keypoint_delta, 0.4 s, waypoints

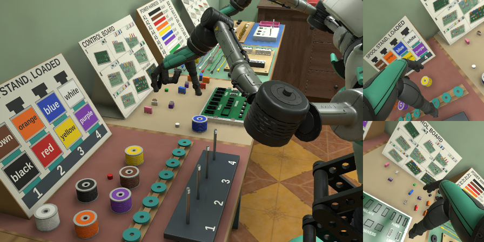R 135 407 1385, 0 100 0, -95 0 30, 96, tips 15 -12 123, 23 106 124, 6 106 125, -10 40 67, -21 39 60. L -10 423 983, 0 100 1, 96 1 -29, 96, tips 15 12 123, 23 -106 124, 6 -106 125, -10 -40 67, -22 -39 60. Base. Camera 1436, 0 47 88, 100 0 0

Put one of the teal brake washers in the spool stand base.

R500501502500501501499500500t500500500i500500500m500500500r500499500l500500500 L500500502500500500500501500t500500500i500500500r500499500l500499501 B494519497
